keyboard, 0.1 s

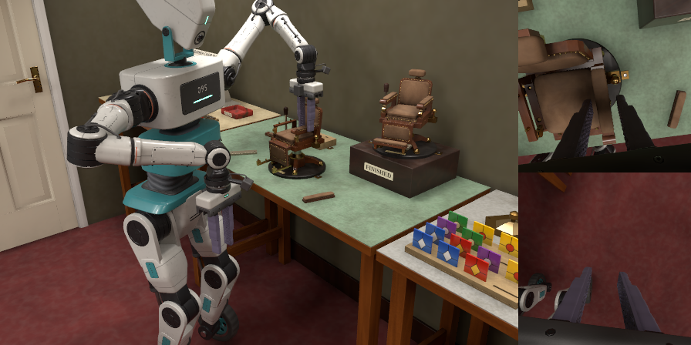R -123 700 1135, 0 100 0, -57 0 -82, 40. L 150 567 1709, 1 100 0, 59 -1 -81, 37. Base. Camera 753, -1 40 92, 100 4 0

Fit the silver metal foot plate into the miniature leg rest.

L> r8
